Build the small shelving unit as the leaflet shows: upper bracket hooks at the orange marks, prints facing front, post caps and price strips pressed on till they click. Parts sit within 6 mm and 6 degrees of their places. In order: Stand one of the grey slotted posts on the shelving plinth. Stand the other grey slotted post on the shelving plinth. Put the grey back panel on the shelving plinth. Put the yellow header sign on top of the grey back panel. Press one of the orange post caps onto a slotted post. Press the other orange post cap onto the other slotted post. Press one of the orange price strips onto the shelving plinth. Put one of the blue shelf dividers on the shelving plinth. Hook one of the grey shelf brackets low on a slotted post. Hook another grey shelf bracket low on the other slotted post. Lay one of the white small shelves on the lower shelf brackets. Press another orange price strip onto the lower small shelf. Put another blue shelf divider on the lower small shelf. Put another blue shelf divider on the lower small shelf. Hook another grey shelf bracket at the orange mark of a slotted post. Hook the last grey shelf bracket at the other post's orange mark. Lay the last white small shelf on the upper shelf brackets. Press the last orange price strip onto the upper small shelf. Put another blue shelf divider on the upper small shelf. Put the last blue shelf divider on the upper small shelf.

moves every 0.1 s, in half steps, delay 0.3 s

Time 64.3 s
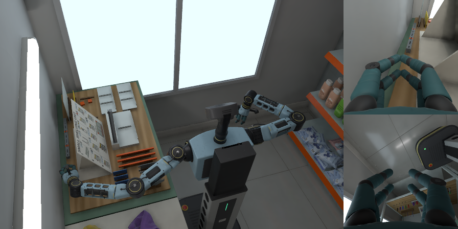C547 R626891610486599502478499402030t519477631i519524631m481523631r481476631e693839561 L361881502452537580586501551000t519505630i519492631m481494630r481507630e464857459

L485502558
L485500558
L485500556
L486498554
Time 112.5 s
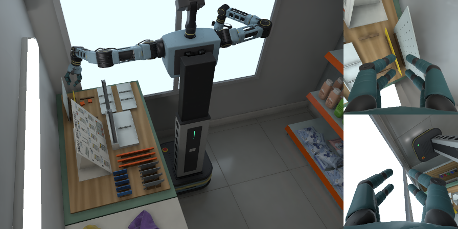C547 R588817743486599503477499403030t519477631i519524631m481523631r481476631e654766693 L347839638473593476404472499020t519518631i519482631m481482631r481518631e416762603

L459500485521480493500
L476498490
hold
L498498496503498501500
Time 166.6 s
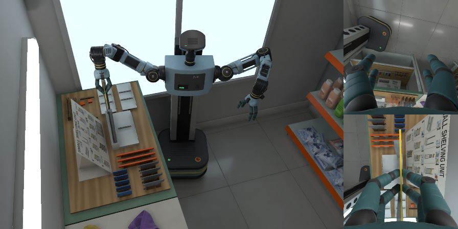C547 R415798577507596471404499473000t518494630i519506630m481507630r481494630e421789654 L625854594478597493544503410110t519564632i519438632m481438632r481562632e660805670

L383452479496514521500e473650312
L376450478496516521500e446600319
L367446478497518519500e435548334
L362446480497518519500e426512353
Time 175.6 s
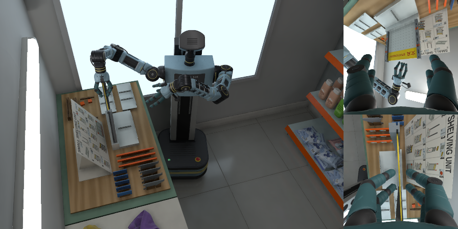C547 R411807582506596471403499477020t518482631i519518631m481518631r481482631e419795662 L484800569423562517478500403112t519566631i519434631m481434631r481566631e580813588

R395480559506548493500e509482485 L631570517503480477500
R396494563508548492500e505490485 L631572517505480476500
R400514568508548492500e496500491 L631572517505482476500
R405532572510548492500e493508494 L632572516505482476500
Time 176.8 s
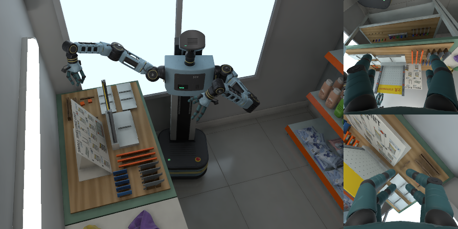C547 R366814612504598481414513549020t518482631i519518631m481518631r481482631e420794663 L545833575445584499513507401112t519566631i519434631m481434631r481566631e631834594

R472618572520530492500t500488500i500511500m500511500r500488500 L631572517504480474500
R477620570520528492500i500511500 L632570514504480474500
R484624565518526492500e497526519 L632570514504480474500
R489624563518522492500e498526516 L632570516505480476500
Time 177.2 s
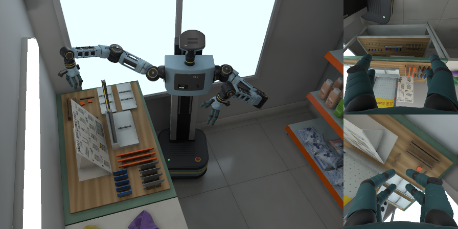C547 R358832625506599489426512566021t518481631i519519631m481519632r481482631e418800667 L566844577456590495525507403112t519566631i519434631m481434631r481566631e647838608

R493626561518522492500 L632570516505480476500
R497624560519520494500 L632570516505480476500
R498622557517520495500 L628568516505480476500
R496616554517518495500 L621564515503482477500
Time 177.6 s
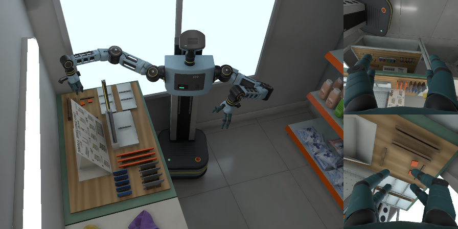C547 R354853635511599498438508578042t518470631i519529631m481529632r481471632e417806670 L587856579469595493537505407112t519566631i519434631m481434631r481566631e659837625

R497596545513514495500 L602554511503484481500
R498572536511512495500 L580540510502488484500
R500542522 L551526507
R500520511
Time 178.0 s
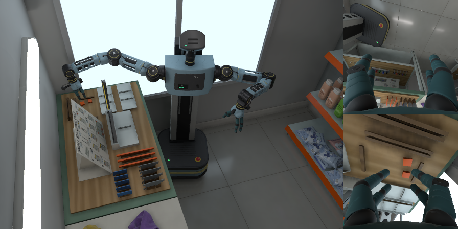C547 R354873645515599506447503585043t518470631i519530631m481529632r481470631e415811671 L608868581481598493548503412112t519566631i519434631m481434631r481566631e665828644

hold
R501500502501500502500
hold
hold
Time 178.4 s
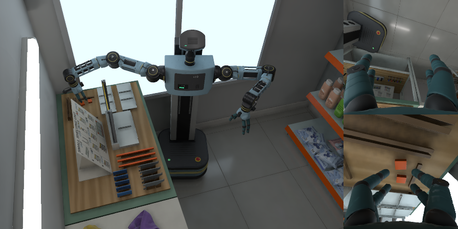C547 R353883649518598510452500588043t518470631i519530631m481529632r481470631e414815669 L618873582488599493552500415112t519566631i519434631m481434631r481566631e666823651

hold
hold
hold
R501498497 L500500500
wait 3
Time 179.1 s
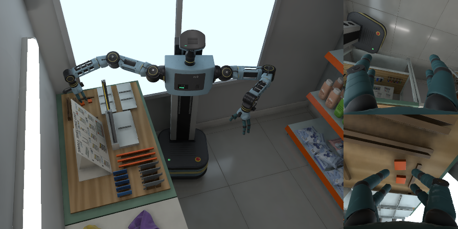C547 R353883650518598510452499588043t518470631i519530631m481529632r481470631e414815669 L618873582488599493552500415112t519566631i519434631m481434631r481566631e666823651

hold
R505514502
R509530505
R509542507
R509546507 L500500500
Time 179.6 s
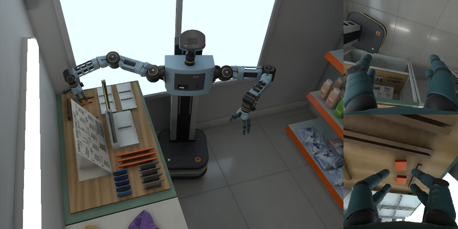C547 R353883649518598510452499588043t518470631i519530631m481529632r481470631e414815669 L618873582488599493552500415112t519566631i519434631m481434631r481566631e666823651

R509544507499500498500
R509538505
R508526503
L503500501
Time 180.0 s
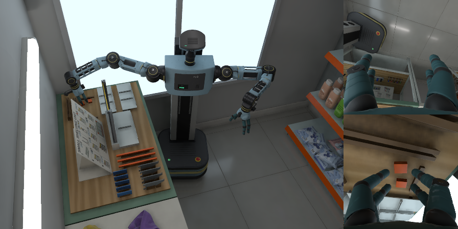C547 R354889650518598510452499588043t518470631i519530631m481529632r481470631e414816669 L618873582488599493552500415112t519566631i519434631m481434631r481566631e666823650

hold
Rt500505500i500495500m500494500r500506500
hold
Rt500505500
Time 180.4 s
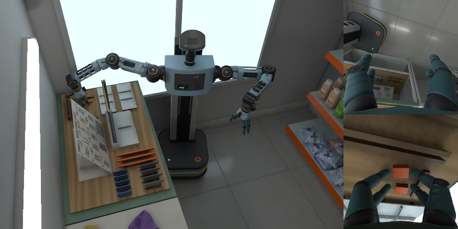C547 R355894650518598510452500588043t518470631i519530631m481529632r481470631e414818669 L618873582488599493552500415112t519566631i519434631m481434631r481566631e666823650

Rt500505500i500495500m500494500r500506500
Rt500505500i500495500m500494500r500506500
Rt500505500i500495500m500494500r500506500
Rt500505500i500495500m500494500r500506500
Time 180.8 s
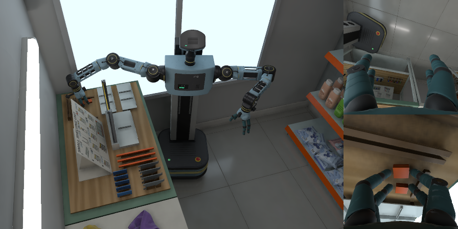C547 R355894650518598510452500588036t518474631i519527631m481524632r481475632e414817670 L618873582488599493552500415112t519566631i519434631m481434631r481566631e666823650

Rt500505500i500495500m500494500r500506500
Rt501500500i500499500m500494500r500506500
Rt500499500m500494500r500506500
Rm500494500r500506500
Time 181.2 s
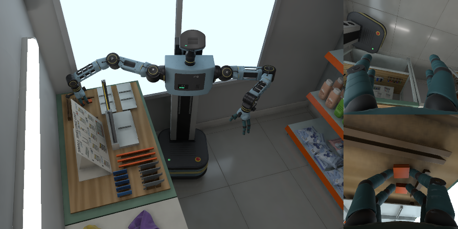C547 R355894650518598510452500588029t518479631i519524631m481518632r481482631e414817670 L618873582488599493552500415112t519566631i519434631m481434631r481566631e666823650

Rm500494500r500506500
Rm500494500r500506500
Rt500501499m500496499r500504499
Rt500512496i500481494m500484492r500516492
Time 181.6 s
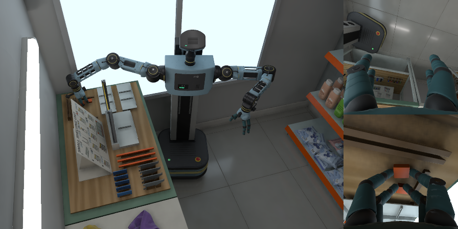C547 R355894650518598510452500588029t519479631i519524631m481511632r481488632e414817670 L618873582488599493552500415112t519566631i519434631m481434631r481566631e666823650

Rt500523490i500466484m500471479r500529479
Rt500529485i500456473m500463468r500538468
Rm500464469r500536469
R501498502i500456473r500536470
